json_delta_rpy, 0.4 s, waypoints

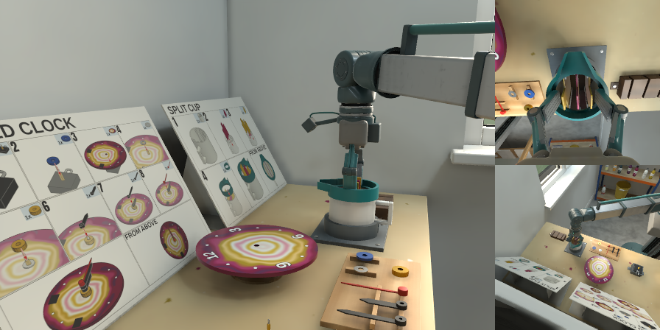R 645 552 104, 0 0 -100, 100 -1 0, 69. Camera -163 440 312, 90 38 -20, 39 -92 -1

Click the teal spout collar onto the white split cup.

{"arm": {"position": {"x": 0.1, "y": 0.0, "z": -3.2}, "rotation": {"roll": -0.1, "pitch": 0.1, "yaw": 0.7}}}
